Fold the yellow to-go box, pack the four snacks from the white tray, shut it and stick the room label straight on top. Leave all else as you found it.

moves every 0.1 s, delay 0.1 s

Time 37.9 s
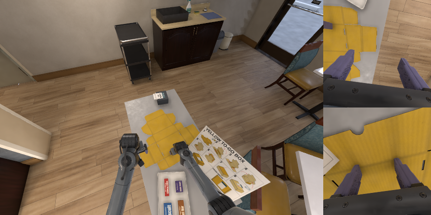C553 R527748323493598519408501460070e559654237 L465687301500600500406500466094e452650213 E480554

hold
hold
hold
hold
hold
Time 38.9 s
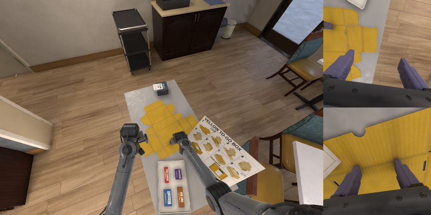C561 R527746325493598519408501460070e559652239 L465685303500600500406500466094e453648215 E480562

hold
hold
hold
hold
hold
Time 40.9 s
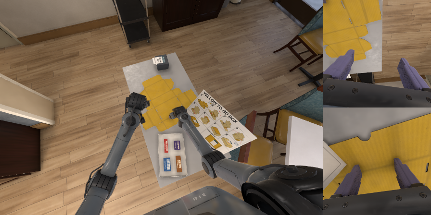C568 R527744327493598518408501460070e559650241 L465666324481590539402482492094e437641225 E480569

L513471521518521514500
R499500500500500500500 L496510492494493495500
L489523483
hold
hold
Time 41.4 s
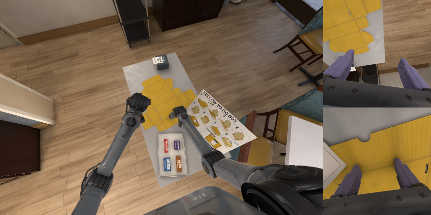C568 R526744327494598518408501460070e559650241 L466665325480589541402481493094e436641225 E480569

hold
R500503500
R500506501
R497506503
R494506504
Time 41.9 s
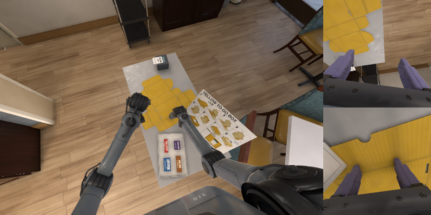C568 R526744328494598518408501460070e559650242 L466665324480589541402482493094e436641225 E480569

R499500500500500500500
hold
hold
R500500501
hold
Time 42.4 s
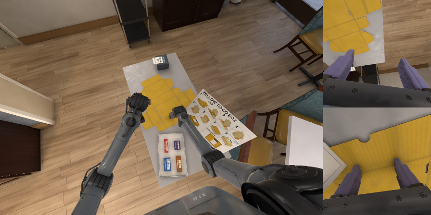C568 R526744328494598518408501460070e559650242 L466665324480589541402482493094e436641225 E480569

L500500500
hold
R500501500
R500502500
R500503501
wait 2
R499502501
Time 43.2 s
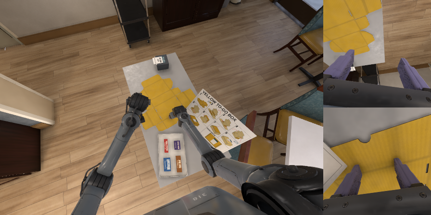C568 R526744328494598518408501460070e559650242 L466665324480589541402482493094e436641225 E480569

R497501501
R495502503
R495502504
R495500504
R494501503
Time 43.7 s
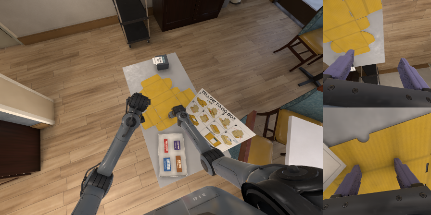C568 R524744329494598517408501460070e558650244 L466665324480589541402481493094e436641225 E480569

R495501504
R495500503
R495500504
R495500504
R495500503
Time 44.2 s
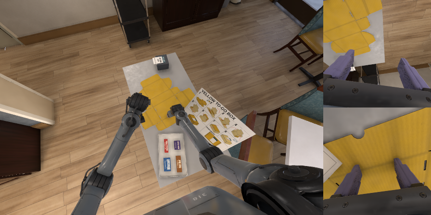C568 R522744331494598518408501460070e556649247 L466665324480589541402481493094e436641225 E480569

R495501503
R495501504
R495501504
R495501503
R495501503
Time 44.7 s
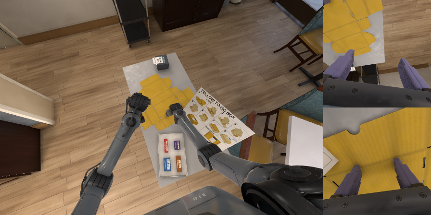C568 R519744333494598518408502460070e554648250 L466665324480589541402481493094e436641225 E480569

R495501503
R495501504
R495500503
R495501503
R496501503
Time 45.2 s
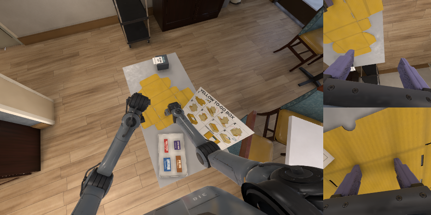C568 R517744334494598518408501460070e552647252 L466665324480589541402481493094e436641225 E480569

hold
hold
R501501500
hold
R501494500
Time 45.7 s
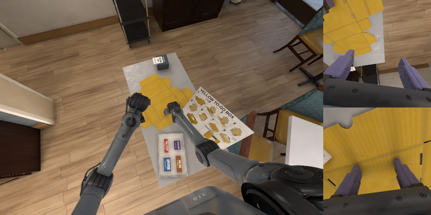C568 R516744335494598518408501460070e552647253 L466665324480589541402482493094e436641225 E480569

R501482499
R502469495500499500524
R506460487500498500500
R510455480499497500500
R512452477498497500500
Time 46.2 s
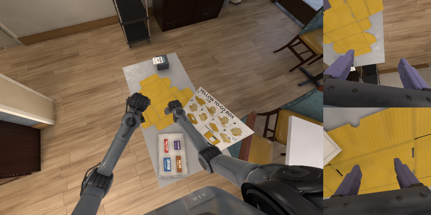C568 R518729331493598518409501458070e559650240 L466665324480589541402482493094e436641225 E480569

R512452477498497499500
R512452476498496499500
R512452476498496500500
R512452476498496500500
R512452476498496499500
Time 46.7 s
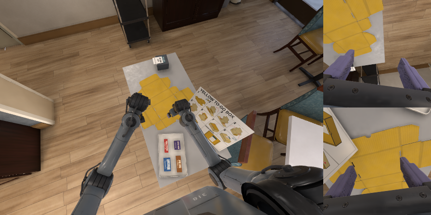C568 R525702318492599514412500452094e569651228 L466665324480589541402482493094e436641225 E480569

R513452476499497499500
R510463482499498500500
R505482491
R500496498499499500500
hold
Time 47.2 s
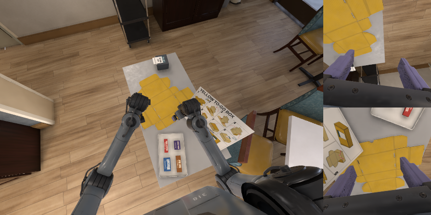C568 R529684309492599513414500449094e573651224 L466665324480589541402482493094e436641225 E480569

R500500500
hold
L502497504502500500500
L506491510505501500500
L512484517509502500500
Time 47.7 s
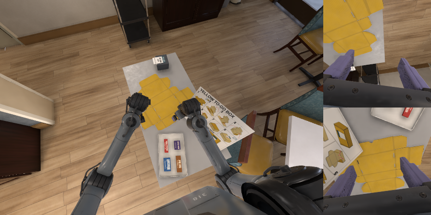C568 R529684309492599512415500448094e573651224 L466664326480588543402482493094e435640226 E480569

L518478522512504500500
L524472527515505500500
L532468529518507498500e489484521
L540465528519509496500e487480523
L546465523518512494500e487477524
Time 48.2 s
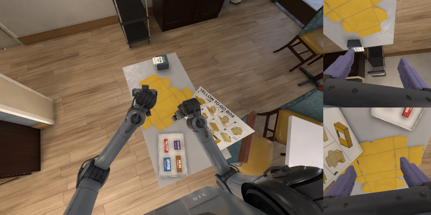C568 R529684309492599512415500448094e573651224 L480649339487573567401485498094e431632237 E480569

L552467517517515492500e486474525
L554473509513517491500e485471526
L554482499508519491500e486467526
L549494490503520492500e485463525
L539505481497520493500e485459523
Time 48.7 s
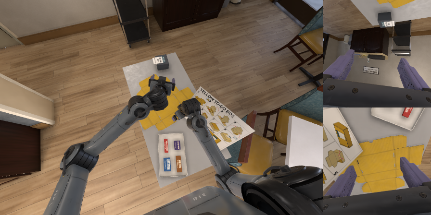C568 R529684309492599512415500448094e573651224 L508635344519555582403497525094e423615252 E480569

L527514474491519497500e485457521
L514521468486518501500e487455519
L499525463483517506500e487455515
L484526461482514510500e487454512
L472525461481511512500e488455509
